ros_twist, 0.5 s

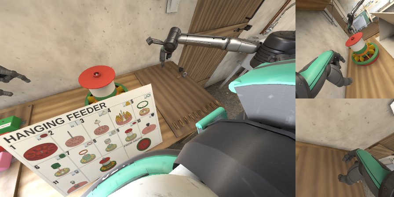R 526 -429 144, 3 -1 -100, 82 -57 3, 47, tips 15 16 124, 23 78 125, 7 78 126, -10 40 66, -21 39 59. L 555 233 238, 7 -32 -94, -17 93 -33, 39, tips 15 -10 125, 15 -84 126, 6 -44 75, -10 -40 66, -22 -39 60. Base. Head -31 50. Camera 89 -40 517, 50 -33 -80, -52 -85 3

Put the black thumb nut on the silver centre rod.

right_twist: {linear: {x: -0.016, y: -0.228, z: -0.065}, angular: {x: 0.01, y: 0.01, z: -1.12}}
right_gripper: {position: 0.047}
right_thumb: {thumb_x: 0.000, thumb_y: 0.000, thumb_z: 0.000}
right_index: {index_x: 0.000, index_y: 0.000, index_z: 0.000}
right_middle: {middle_x: 0.000, middle_y: 0.000, middle_z: 0.000}
right_ring: {ring_x: 0.000, ring_y: 0.000, ring_z: 0.000}
right_little: {little_x: 0.000, little_y: 0.000, little_z: 0.000}
left_twist: {linear: {x: 0.000, y: 0.000, z: 0.000}, angular: {x: 0.00, y: 0.00, z: 0.00}}
left_gripper: {position: 0.039}
left_thumb: {thumb_x: 0.000, thumb_y: 0.000, thumb_z: 0.000}
left_index: {index_x: 0.000, index_y: 0.000, index_z: 0.000}
left_middle: {middle_x: 0.000, middle_y: 0.000, middle_z: 0.000}
left_ring: {ring_x: 0.000, ring_y: 0.000, ring_z: 0.000}
left_little: {little_x: 0.000, little_y: 0.000, little_z: 0.000}
cmd_vel: {linear: {x: 0.000, y: 0.000}, angular: {z: 0.000}}
head: {pan: 0.00, tilt: 0.00}
